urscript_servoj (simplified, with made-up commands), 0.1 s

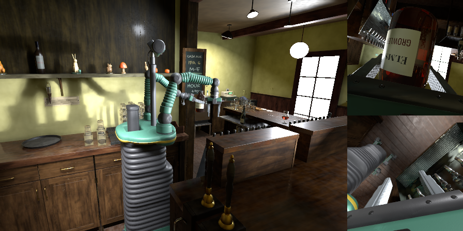R joints -27 14 -42 92 9 78 103, 465 -258 359, 0 0 -100, 87 -50 0, 66. L joints -17 -6 -6 136 0 -20 -1, 561 97 404, 92 -19 -35, 20 98 0, 96. Torso joints 905. Base. Camera -432 -1534 732, 38 89 -24, 92 -39 1
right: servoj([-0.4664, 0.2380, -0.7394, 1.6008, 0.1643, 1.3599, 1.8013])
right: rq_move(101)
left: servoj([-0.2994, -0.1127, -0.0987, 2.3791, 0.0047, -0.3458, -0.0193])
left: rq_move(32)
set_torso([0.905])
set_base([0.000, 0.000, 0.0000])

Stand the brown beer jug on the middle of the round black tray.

right: servoj([-0.4708, 0.2282, -0.7401, 1.6108, 0.1585, 1.3557, 1.8045])
left: servoj([-0.2982, -0.1247, -0.0951, 2.3861, 0.0127, -0.3463, -0.0272])
left: rq_move(55)
set_base([-0.038, 0.000, -0.0002])
